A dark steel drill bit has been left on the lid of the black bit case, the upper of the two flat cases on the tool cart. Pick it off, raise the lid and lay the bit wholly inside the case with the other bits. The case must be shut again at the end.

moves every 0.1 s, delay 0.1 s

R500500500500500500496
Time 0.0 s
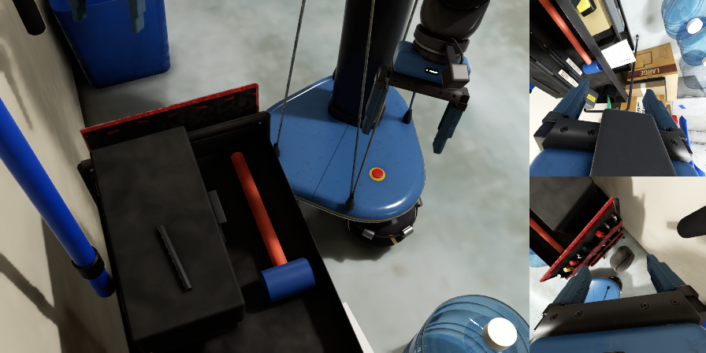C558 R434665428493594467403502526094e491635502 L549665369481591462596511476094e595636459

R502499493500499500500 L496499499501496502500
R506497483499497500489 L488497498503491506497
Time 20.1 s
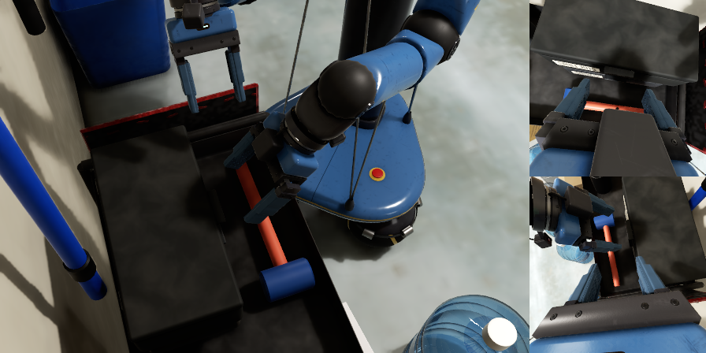C558 R482663384518582445405500470060e488673469 L492682358439576479467500594092e570672429

L513486505
L507492503
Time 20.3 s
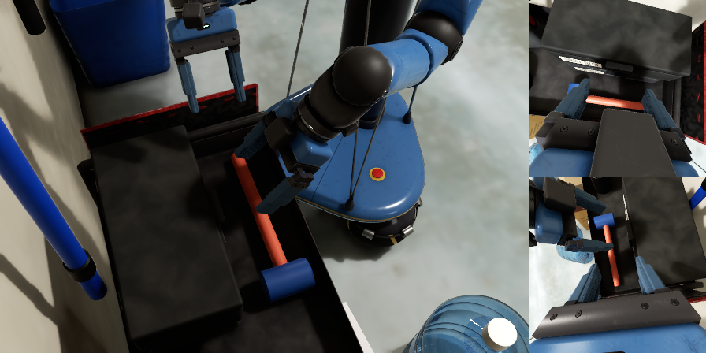C558 R482663384518582445405500470060e488673469 L495678360439576478467500594092e572673429

L503496501
hold
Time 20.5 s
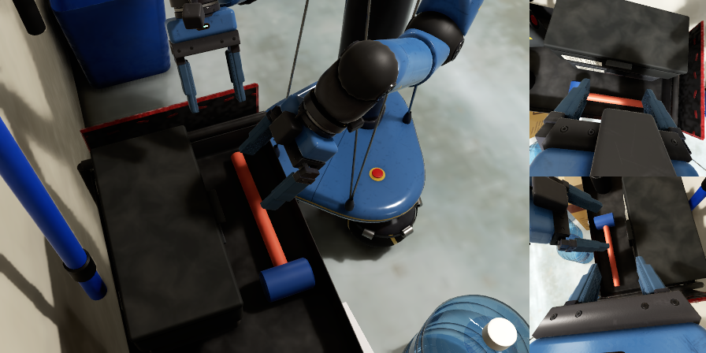C558 R482663384518582445405500470060e488673469 L497677360439576479467500594092e572673429

hold
hold
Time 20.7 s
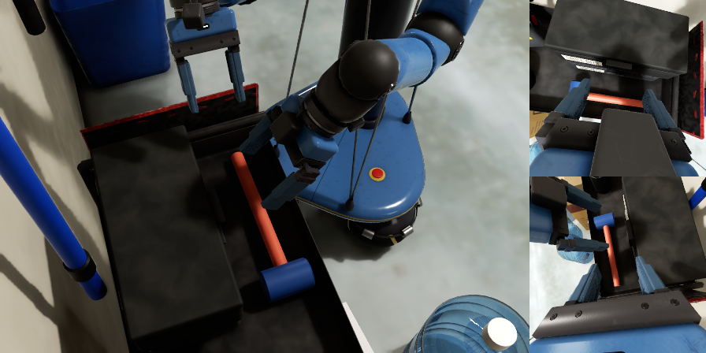C558 R482663384518582445405500470060e488673469 L497677360439576479467500594092e572673429

hold
hold
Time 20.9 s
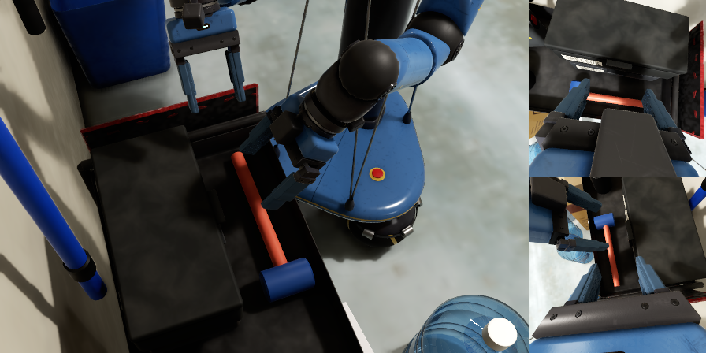C558 R482663384518582445405500470060e488673469 L497677360439576479467500594092e572673429

hold
hold
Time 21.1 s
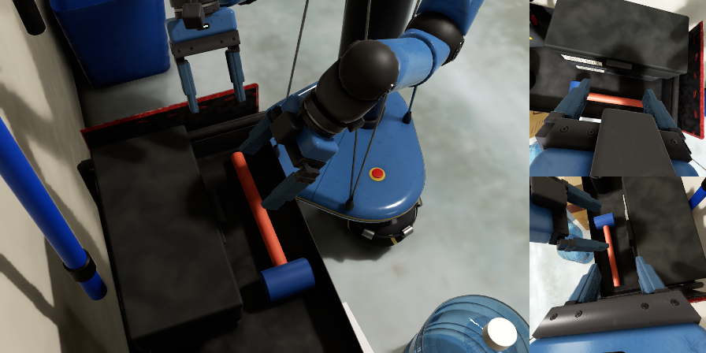C558 R482663384518582445405500470060e488673469 L497677360439576479467500594092e572673429

hold
hold
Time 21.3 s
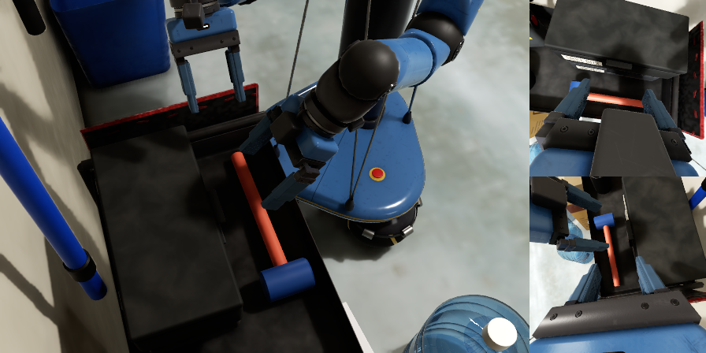C558 R482663384518582445405500470060e488673469 L497677360439576479467500594092e572673429

done
